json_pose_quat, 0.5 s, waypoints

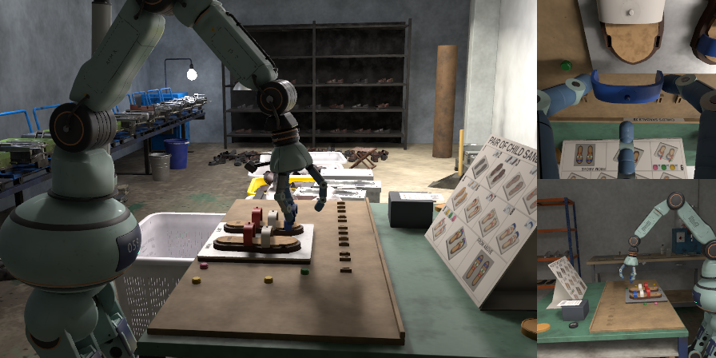R 516 -77 982, 20 -1 -98, 48 87 9, 71, tips 0 -46 147, 40 25 147, -33 19 146. Base. Camera 593 -1249 1299, -12 97 -21, 99 12 -1
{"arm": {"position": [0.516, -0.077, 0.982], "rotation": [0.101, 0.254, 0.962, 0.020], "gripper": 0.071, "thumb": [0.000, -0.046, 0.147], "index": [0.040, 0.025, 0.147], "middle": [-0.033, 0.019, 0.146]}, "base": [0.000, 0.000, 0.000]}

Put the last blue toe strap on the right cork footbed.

{"arm": {"position": [0.501, -0.069, 0.936], "rotation": [0.097, 0.254, 0.962, 0.021], "gripper": 0.057, "thumb": [0.000, -0.040, 0.146], "index": [0.034, 0.016, 0.145]}}
